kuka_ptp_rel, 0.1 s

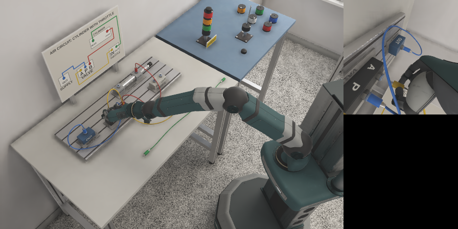R joints 31 49 72 -13 -77, 751 -442 959, 32 -87 -37, 94 35 -2, 1, tips 17 35 106, 19 57 109, 6 45 63. Torso joints 528. Base. Camera 748 518 2095, -18 -59 -79, -96 29 0

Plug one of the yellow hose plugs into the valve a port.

PTP_REL {A1 0.02, A2 0.25, A3 0.06, A4 -0.25, A5 0.31}
GRIP(0.0)
